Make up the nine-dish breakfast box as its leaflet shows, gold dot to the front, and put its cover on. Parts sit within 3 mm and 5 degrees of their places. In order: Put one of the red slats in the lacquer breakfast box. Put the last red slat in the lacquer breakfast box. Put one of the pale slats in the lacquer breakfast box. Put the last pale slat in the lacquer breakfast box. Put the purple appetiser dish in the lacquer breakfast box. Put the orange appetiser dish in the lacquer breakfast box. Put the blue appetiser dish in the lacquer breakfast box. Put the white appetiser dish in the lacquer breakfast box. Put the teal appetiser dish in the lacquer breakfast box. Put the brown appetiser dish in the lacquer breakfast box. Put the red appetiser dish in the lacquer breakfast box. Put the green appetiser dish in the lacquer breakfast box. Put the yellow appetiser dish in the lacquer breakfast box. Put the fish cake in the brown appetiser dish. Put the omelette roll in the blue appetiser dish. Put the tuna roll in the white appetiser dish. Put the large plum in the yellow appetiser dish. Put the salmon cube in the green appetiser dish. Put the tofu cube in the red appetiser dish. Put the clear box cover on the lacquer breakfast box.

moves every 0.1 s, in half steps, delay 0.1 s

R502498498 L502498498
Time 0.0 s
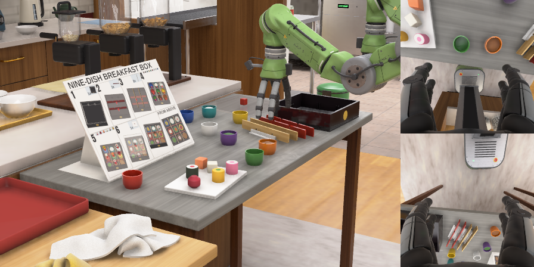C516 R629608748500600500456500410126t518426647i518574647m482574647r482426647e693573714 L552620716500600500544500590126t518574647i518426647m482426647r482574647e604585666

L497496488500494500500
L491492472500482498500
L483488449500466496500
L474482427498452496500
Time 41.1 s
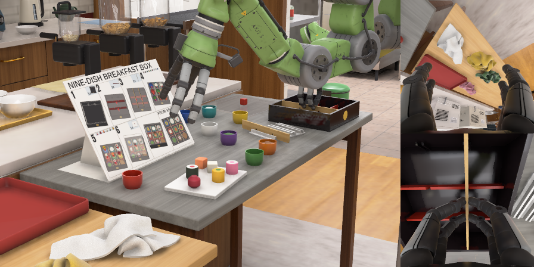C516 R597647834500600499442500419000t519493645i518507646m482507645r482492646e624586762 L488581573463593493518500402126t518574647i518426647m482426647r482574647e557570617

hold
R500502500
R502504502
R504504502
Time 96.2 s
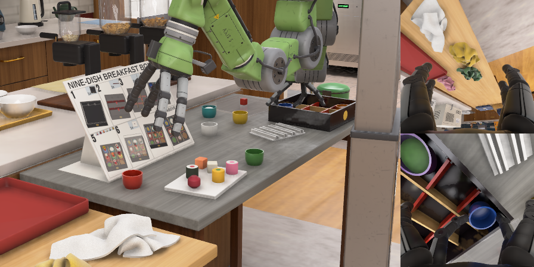C516 R584649834496600499401496484126t518401631i518604628m482564648r482497643e584598759 L476581549466593484543500410126t518574647i518426647m482426647r482574647e532570609

hold
R500498500502500500500
R500498500
Rt500506505m500500501r500494503
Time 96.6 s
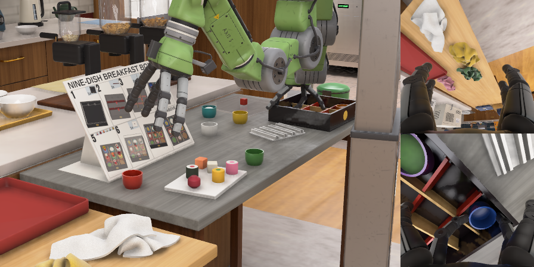C516 R584651834496600500401496484126t518401631i518604628m482564648r482497643e584599758 L477581549466593484543500410126t518574647i518426647m482426647r482574647e532570609

Rt500505504m500500501r500492503
Rt500502502m500499500r500492503
Rm500499500r500495502
Rt500499499m500500499r500500501
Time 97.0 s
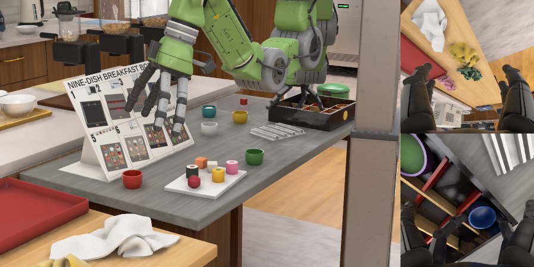C516 R584651834496600500401497484126t518405634i518604628m482565648r482491646e584599758 L477581549466593484543500410126t518574647i518426647m482426647r482574647e532570609

Rm500500499r500502500
Rr500503499
Rt500501500
Rt500501501r500501499
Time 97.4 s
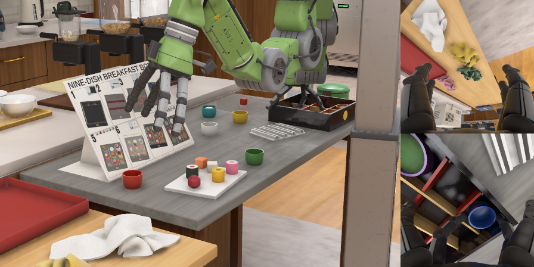C516 R584651834497600500401497484126t518405633i518604628m482565647r482492646e584599758 L477581549466593484543500410126t518574647i518426647m482426647r482574647e532570609

Rm500500501
Rt500502501r500499500
Rt500500501
Rm500499500
R502498500t500500501
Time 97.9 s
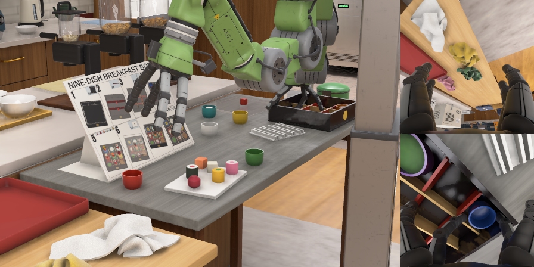C516 R584651834496600500401497484126t518405635i518604628m482565648r482492645e584599758 L477581549466593484543500410126t518574647i518426647m482426647r482574647e532570609

R502482500t500497498
R500462498t500496497
R498440498
R490426495498496500500t500497498m500501500
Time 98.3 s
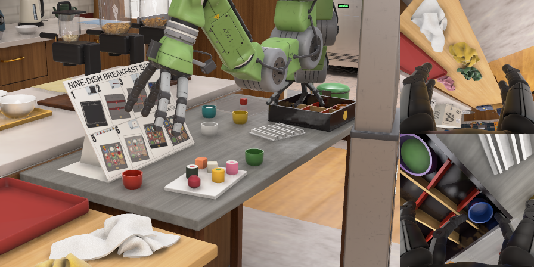C516 R584645834496600500401497484126t518403633i518604628m482564648r482492645e584598758 L477581549466593484543500410126t518574647i518426647m482426647r482574647e532570609

R463430488498486500500t500498498m500501499r500499501
R429446476498474500500t500498498
R403472469498464500500t500498498
R388490464498460500500t500499499
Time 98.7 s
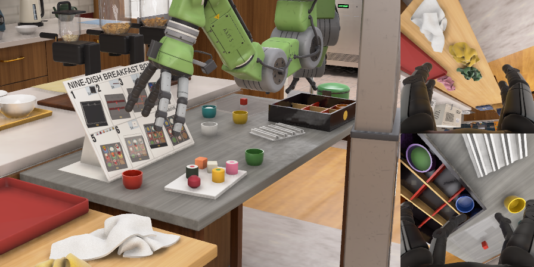C516 R573632830497600500404497471126t518400631i518604628m482565647r482491646e582594758 L477581549466593484543500410126t518574647i518426647m482426647r482574647e532570609

R384500460500458500500t500501500m500501500
R386500456500458502500t500501501
R389500448498458502500t500501501
R393500440498458502500t500502501
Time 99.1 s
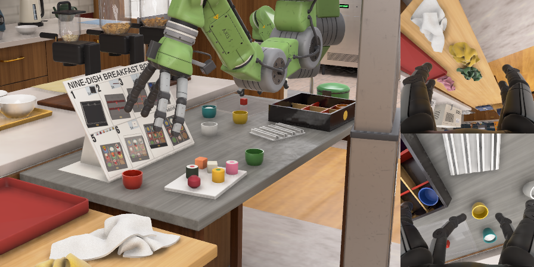C516 R549632822498600499417498444126t518400631i518604628m482566647r482491646e576593754 L476581549466593484543500410126t518574647i518426647m482426647r482574647e532570609

R399500433500458502500t500500501
R404500427500458502500t500500501
R406502423498458502500
R412506425498460502500t500497497
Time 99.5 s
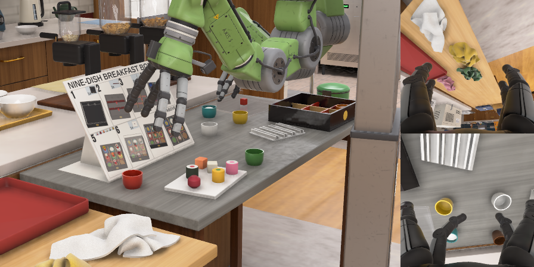C516 R524632805499600498442498419126t518400632i518604628m482566647r482491646e570593749 L476581549466593484543500410126t518574647i518426647m482426647r482574647e532570609

R433526442498470502500e489502483
R456548464498480502500e497508486
R479550483t500500499
R496538494500496502500t500501500
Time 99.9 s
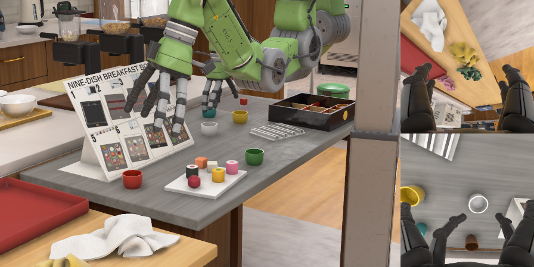C516 R514639796500600497455497411126t518397629i518604628m482566647r482491646e568594747 L476581549466593484543500410126t518574647i518426647m482426647r482574647e532570609

R502520500
Rt500502502
Rt500502502
Rt500502502
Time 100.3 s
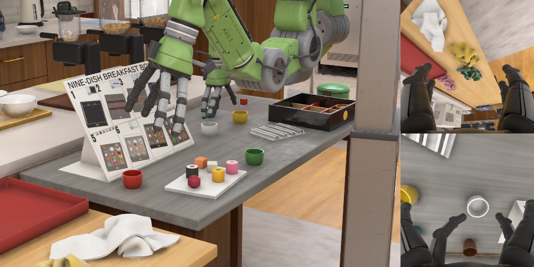C516 R513642796499600497456497410126t518399630i518604628m482566647r482491646e569596746 L476581549466593484543500410126t518574647i518426647m482426647r482574647e532570609

Rt500506505m500502500r500498500
Rt500502502
Rt500499499m500502500
Rm500501500
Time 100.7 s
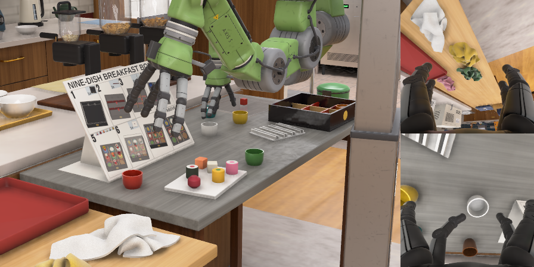C516 R513643796499600497456497410126t518402633i518604628m482568647r482489646e569596746 L476581549466593484543500410126t518574647i518426647m482426647r482574647e532570609

Rm500501500
hold
Rt500501501
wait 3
R502510500t500499499
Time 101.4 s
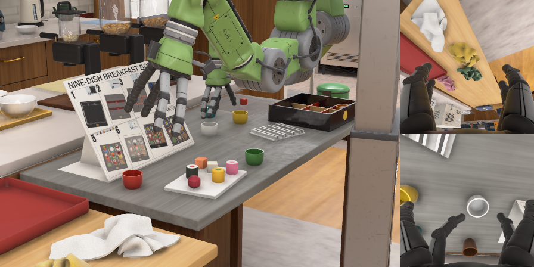C516 R513643796499600497456497410126t518401632i518604628m482569647r482489646e569596746 L476581549466593484543500410126t518574647i518426647m482426647r482574647e532570609

R504524500
R504534500
R502538502
R502534500t500501500
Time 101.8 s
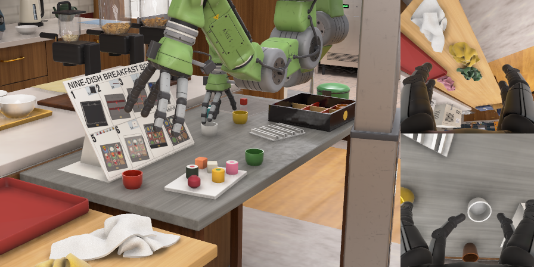C516 R514648796499600497456497410126t518400631i518604628m482569647r482489646e569597746 L476581549466593484543500410126t518574647i518426647m482426647r482574647e532570609

R502524500500500502500t500501501
hold
R502502500t500502501
Rt500500501
